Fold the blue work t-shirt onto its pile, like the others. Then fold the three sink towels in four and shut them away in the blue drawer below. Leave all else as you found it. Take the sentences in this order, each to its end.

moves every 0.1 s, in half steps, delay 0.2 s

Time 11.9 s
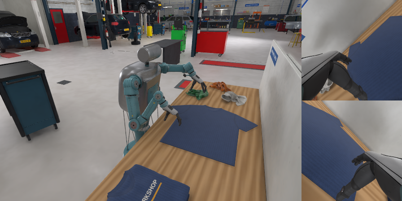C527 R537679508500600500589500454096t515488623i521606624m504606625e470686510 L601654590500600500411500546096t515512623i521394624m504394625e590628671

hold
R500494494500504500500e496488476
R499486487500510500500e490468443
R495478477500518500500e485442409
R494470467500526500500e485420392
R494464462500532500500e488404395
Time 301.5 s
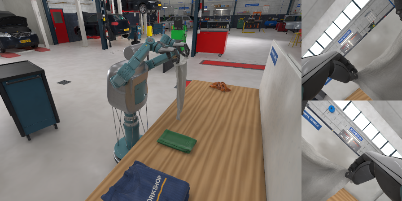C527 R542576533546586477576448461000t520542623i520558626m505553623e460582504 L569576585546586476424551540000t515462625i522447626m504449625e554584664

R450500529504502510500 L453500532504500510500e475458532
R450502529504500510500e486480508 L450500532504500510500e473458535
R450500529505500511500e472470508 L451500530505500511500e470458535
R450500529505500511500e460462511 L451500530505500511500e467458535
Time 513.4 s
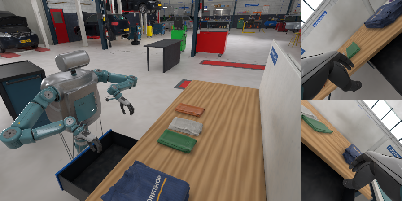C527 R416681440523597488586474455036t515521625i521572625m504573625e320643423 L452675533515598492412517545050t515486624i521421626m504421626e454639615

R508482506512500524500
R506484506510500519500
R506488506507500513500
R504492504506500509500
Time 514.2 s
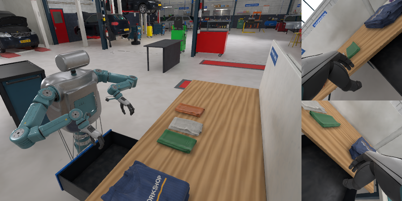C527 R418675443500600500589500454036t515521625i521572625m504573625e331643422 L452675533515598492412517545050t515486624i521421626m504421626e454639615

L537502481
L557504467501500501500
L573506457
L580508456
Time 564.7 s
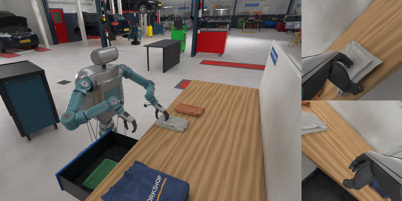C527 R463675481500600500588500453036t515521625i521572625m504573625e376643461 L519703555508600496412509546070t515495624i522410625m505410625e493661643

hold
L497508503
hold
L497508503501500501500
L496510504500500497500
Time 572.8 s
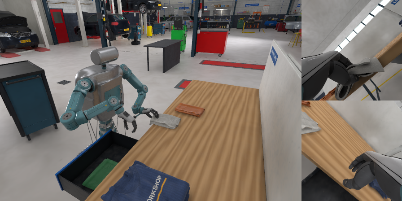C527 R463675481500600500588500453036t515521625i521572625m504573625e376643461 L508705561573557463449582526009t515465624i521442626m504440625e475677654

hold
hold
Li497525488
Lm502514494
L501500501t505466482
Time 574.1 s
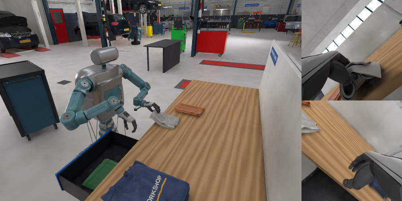C527 R463675481500600500588500453036t515521625i521572625m504573625e376643461 L513687559563571467437571532005t515463624i521443625m505442625e484669655

L531432484507500516500e536464477
L531434484507500516500
L529432484508500517500
L526432486510500516500
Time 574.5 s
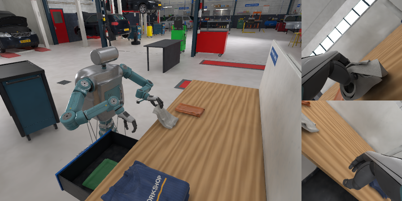C527 R463675481500600500588500453036t515521625i521572625m504573625e376643461 L519673555554579472430561537005t515463624i521444625m506442625e491662650

L526432486508502514500i499525488m499513494
L526432486507500516500e529452469
L527432488507500516500t505463481e529450467
L526434486508500514500e525452465
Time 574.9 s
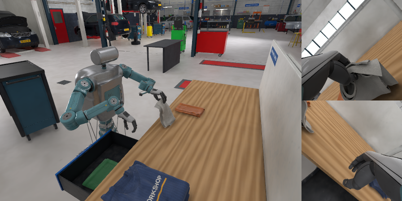C527 R463675481500600500588500453036t515521625i521572625m504573625e376643461 L524659553544587477423550540005t515464624i520444625m504443625e497653643

L524442488507500513500m501513494e519456468
L520448489505500511500
L514460495506500509500
L510472496503500506500
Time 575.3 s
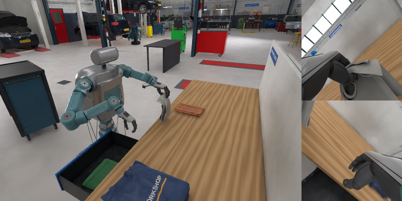C527 R463675481500600500588500453036t515521625i521572625m504573625e376643461 L529647550535592481419540543005t515465624i520445625m505444625e501644636

Lt505461480i499524488
L501496499
hold
hold
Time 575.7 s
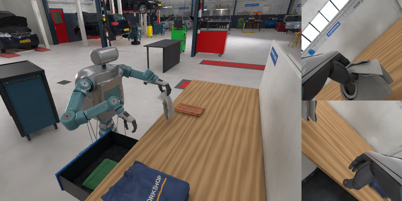C527 R463675481500600500588500453036t515521625i521572625m504573625e376643461 L530643550533593482418537543005t515465624i521445625m505444625e502641634

hold
hold
hold
hold
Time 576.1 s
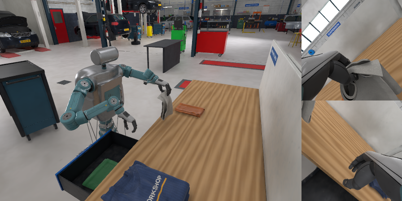C527 R463675481500600500588500453036t515521625i521572625m504573625e376643461 L530643550533593482418538543005t516465624i522445625m505444625e502641634

hold
hold
hold
hold
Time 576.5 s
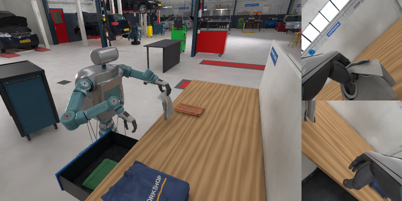C527 R463675481500600500588500453036t515521625i521572625m504573625e376643461 L530643550533593482418538543005t516465624i522445625m505444625e502641634

hold
hold
hold
hold
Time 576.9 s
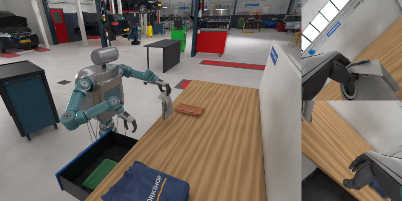C527 R463675481500600500588500453036t515521625i521572625m504573625e376643461 L530643550533593482418538543005t516465624i522445625m505444625e502641634

hold
hold
hold
hold
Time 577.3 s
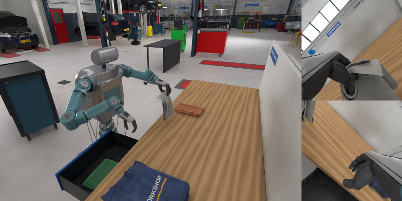C527 R463675481500600500588500453036t515521625i521572625m504573625e376643461 L530643550533593482418538543005t516465624i522445625m505444625e502641634

hold
hold
hold
hold
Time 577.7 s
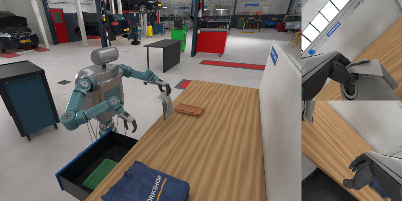C527 R463675481500600500588500453036t515521625i521572625m504573625e376643461 L530643550533593482418538543005t516465624i522445625m505444625e502641634

hold
hold
hold
hold
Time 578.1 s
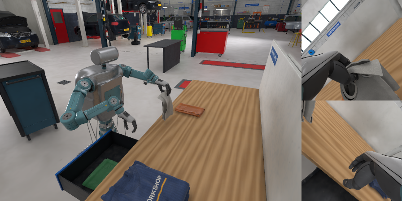C527 R463675481500600500588500453036t515521625i521572625m504573625e376643461 L530643550533593482418538543005t516465624i522445625m505444625e502641634

hold
hold
hold
hold
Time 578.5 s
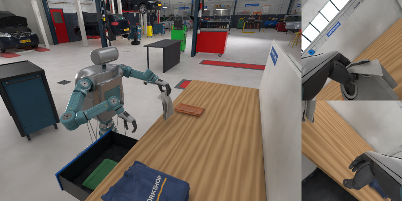C527 R463675481500600500588500453036t515521625i521572625m504573625e376643461 L530643550533593482418538543005t516465624i522445625m505444625e502641634

hold
hold
hold
hold
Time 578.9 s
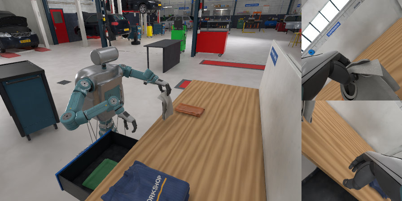C527 R463675481500600500588500453036t515521625i521572625m504573625e376643461 L530643550533593482418538543005t516465624i522445625m505444625e502641634

hold
hold
hold
B500501498
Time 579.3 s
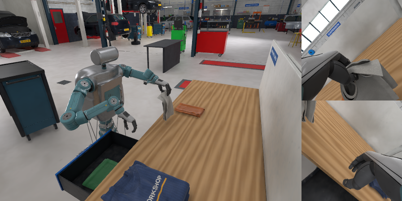C527 R463675481500600500588500453036t515521625i521572625m504573625e376643461 L530643550533593482418538543005t516465624i522445625m505444625e502641634

B501502492
B501503485
L500500500 B501505477
B502507470
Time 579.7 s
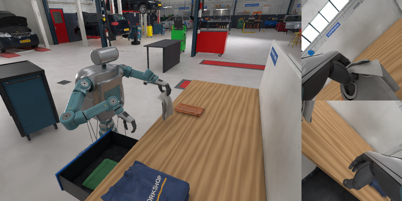C527 R461675480500600500587500451036t515521625i521572625m504573625e374643462 L529643547533593481419538545005t516465624i522445625m505444625e504641632

B503509463
B503511456
B503512450
Lt504461480 B504513444
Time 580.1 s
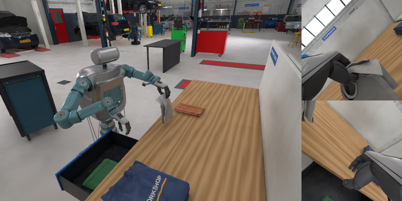C527 R450675474500600500581500441036t515521625i521572625m504573625e362643467 L526643534530593478425538554005t516465624i522445625m505444625e510641621

B505514439
B505516434
B505517430
B506517427
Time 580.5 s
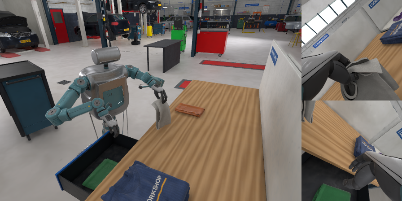C527 R431675469500600500568500427036t515521625i521572625m504573625e343643478 L517643513526593473436537567005t517464625i522445625m505444625e517641601

B506518424
B506518421
B506519420
B507519420
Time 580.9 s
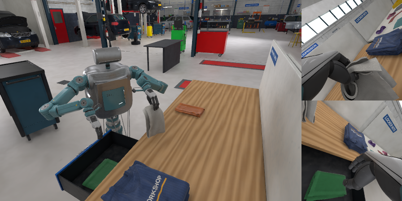C527 R406675467500600500549500413036t515521625i521572625m504573625e323643497 L500643489518593467454537580005t518464625i522445625m505444625e521641575

Lm500512494 B507519419
B506519420
Li498525487 B506518421
B506518424
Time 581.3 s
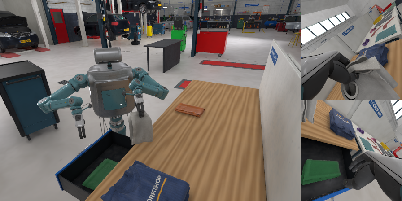C527 R381675471500600500526500403036t515521625i521572625m504573625e307643521 L476643470510593464475537589005t519464625i522444625m505445625e519641547

B506517427
B505516430
B505515433
B505515438
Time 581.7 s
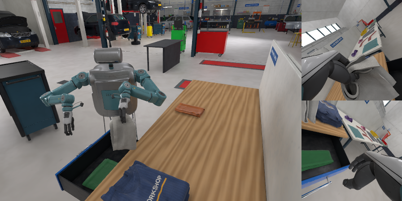C527 R358675481500600500503500400036t515521625i521572625m504573625e298643546 L451643457501593463496537593004t519464625i520444625m505446625e510641523

B504514444
B503512450
B503510456
B503509462
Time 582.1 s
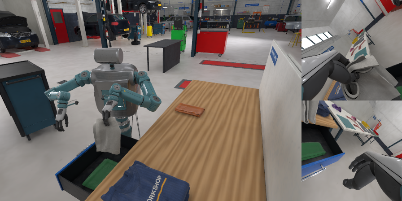C527 R343675492500600500485500401036t515521625i521572625m504573625e295643567 L430643452494593463513537592004t520464625i520444625m505446624e500641506

Li499526487 B502507469
B502506476
B501504483
Lt500461480 B501502491
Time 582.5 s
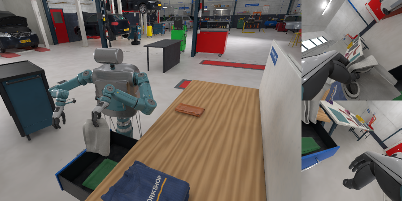C527 R335675499500600500475500403036t515521625i521572625m504573625e296643578 L418643451491593464522538590004t521464625i521444625m505446624e493641497

hold
hold
Lm499511494
hold
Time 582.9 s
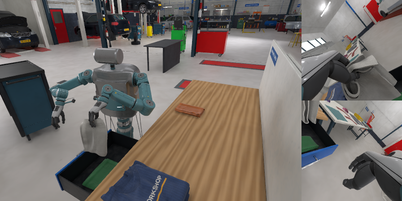C527 R334675500500600500474500404036t515521625i521572625m504573625e296643580 L416643450490593464524538590004t521464625i521444626m505446625e492641496

hold
Lt500461479i498527487
hold
hold
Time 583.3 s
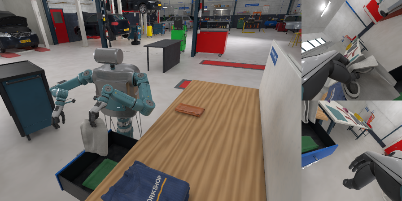C527 R334675500500600500474500404036t515521625i521572625m504573625e296643580 L416643450490593464524538590004t520464625i521444626m503446624e492641496

Lm502512494
Li498527486
hold
Lt500460479
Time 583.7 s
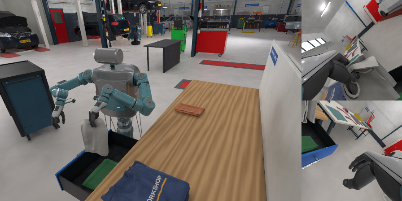C527 R334675500500600500474500404036t515521625i521572625m504573625e296643580 L416643450490593464524538590004t520464625i521444626m502447624e492641496

hold
hold
hold
hold
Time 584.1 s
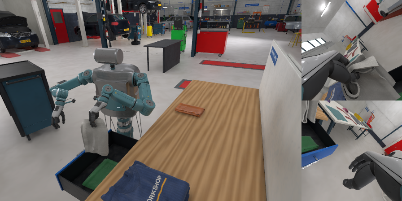C527 R334675500500600500474500404036t515521625i521572625m504573625e296643580 L416643450490593464524538590004t520464625i521444626m502447624e492641496

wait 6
L499502499
L490508490500502500500
L482520478500504500500
L474532467500508500500
L467544460500510500500
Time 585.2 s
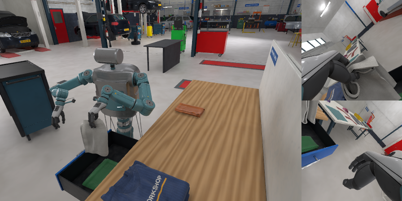C527 R334675500500600500474500404036t515521625i521572625m504573625e296643580 L414645448490593464525538589004t520464625i521444626m502447624e491642496

L464550457500512500500
L465552458500512500500
L472552463500512500500
L475556468499512501500
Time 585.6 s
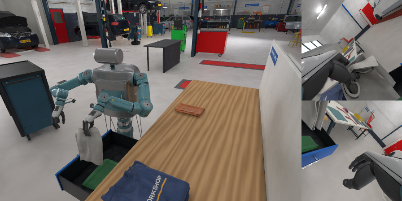C527 R334675500500600500474500404036t515521625i521572625m504573625e296643580 L407655439487593465532537587003t520464625i521444626m502447624e487645497

L481558474499510501500
L485558479500510500500t500460479e497514506
L489562483500508500500
L493566484500506500500
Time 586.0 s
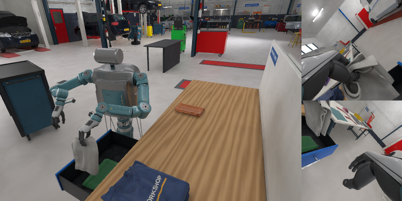C527 R334675500500600500474500404036t515521625i521572625m504573625e296643580 L402668433485593466539537584003t521464625i521444626m502447624e485649498

L495572489
L495576489500502500500
L496574493500504500500
L497568494
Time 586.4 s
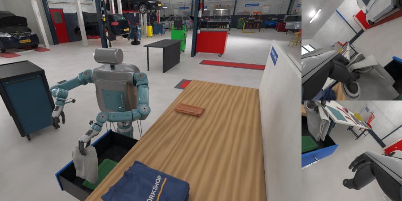C527 R334675500500600500474500404036t515521625i521572625m504573625e296643580 L401683430484593467541537583003t521464625i521444626m502447624e483655501

L501558501
L507550513501502499500e508516511
L518538536e528518515
L527532554504500499500e544524519
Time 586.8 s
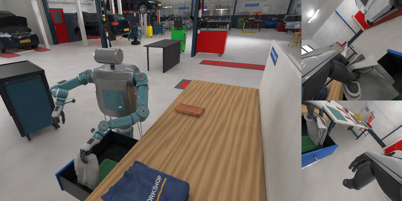C527 R334675500500600500474500404036t515521625i521572625m504573625e296643580 L401696431484593468543536583003t521464625i521444626m502447624e483660504

L531534561506500497500e546526522
L530536557506500497500e542524523
L529536556506500497500e538520525
L529536553506500497500
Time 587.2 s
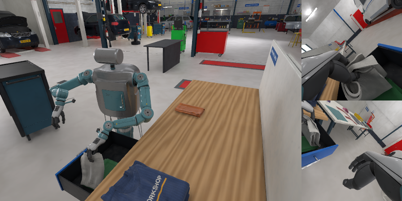C527 R334675500500600500474500404036t515521625i521572625m504573625e296643580 L407703443485594470544533584003t521464625i521444626m502447624e492665508

L526540550506500497500
L523544547506500497500
L523546544506500497500
L522550543506500497500
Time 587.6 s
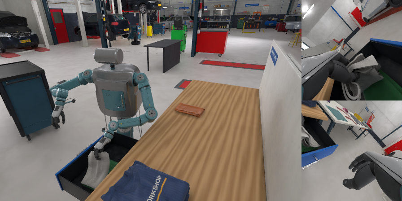C527 R334675500500600500474500404036t515521625i521572625m504573625e296643580 L413712454487596474544530585003t521464625i521444626m502447624e499669514

L522554540506500497500
L519556540506502497500
L516558534506502497500e511514520
L514560529506500497500e505512517
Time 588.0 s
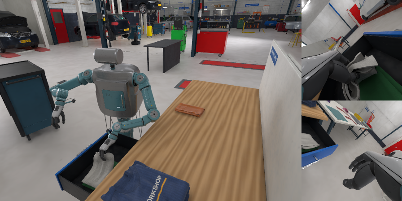C527 R334675500500600500474500404036t515521625i521572625m504573625e296643580 L417723463488597477545526586003t521464625i521445626m502448624e503673520

L512558521506500497500
L510554519506500497500
L507542513
L503530509501500499500
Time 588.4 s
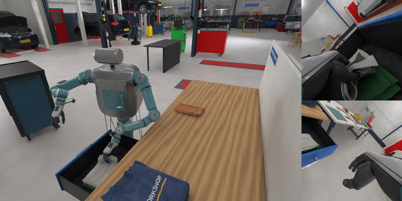C527 R334675500500600500474500404036t515521625i521572625m504573625e296643580 L420735468490598481545522587003t521464625i521445626m502448624e503676524

L501516504
hold
hold
hold
